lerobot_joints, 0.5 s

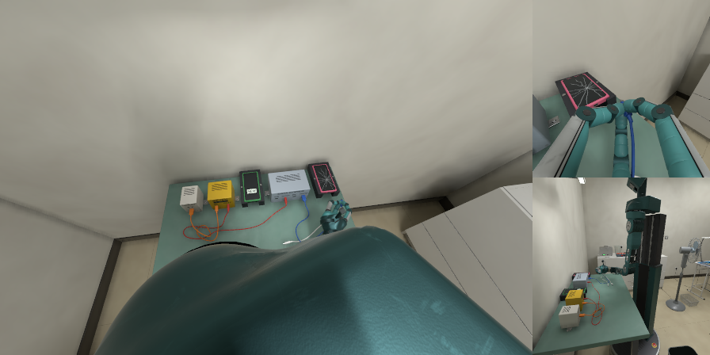R joints 104 3 74 104 -71 15, 145 -489 84, 33 -91 -23, -85 -18 -50, 0, tips 0 -3 149, 10 6 151, -9 5 150. Torso joints 721. Base. Head -38 57. Camera 85 -43 783, 43 -33 -84, -61 -79 0
{"j1.pos": 103.9, "j2.pos": 3.1, "j3.pos": 73.8, "j4.pos": 103.5, "j5.pos": -70.7, "j6.pos": 15.3, "grip.pos": 0, "thumb_x.pos": 0.0, "thumb_y.pos": -2.6, "thumb_z.pos": 149.3, "index_x.pos": 10.1, "index_y.pos": 5.8, "index_z.pos": 150.7, "middle_x.pos": -8.6, "middle_y.pos": 5.0, "middle_z.pos": 150.0, "t1.pos": 721.1, "forward.pos": 0.0, "left.pos": 0.0, "turn_left.pos": 0.0, "pan.pos": -37.9, "tilt.pos": 57.0}

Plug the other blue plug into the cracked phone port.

{"j1.pos": 103.2, "j2.pos": 10.9, "j3.pos": 63.6, "j4.pos": 84.0, "j5.pos": -82.5, "j6.pos": -6.8, "grip.pos": 8, "thumb_x.pos": 0.0, "thumb_y.pos": 12.2, "thumb_z.pos": 139.4, "index_x.pos": -12.9, "index_y.pos": -7.2, "index_z.pos": 133.7, "middle_x.pos": 13.3, "middle_y.pos": -7.0, "middle_z.pos": 134.0, "t1.pos": 721.1, "forward.pos": 0.1, "left.pos": 0.0, "turn_left.pos": 0.0, "pan.pos": -37.9, "tilt.pos": 57.0}
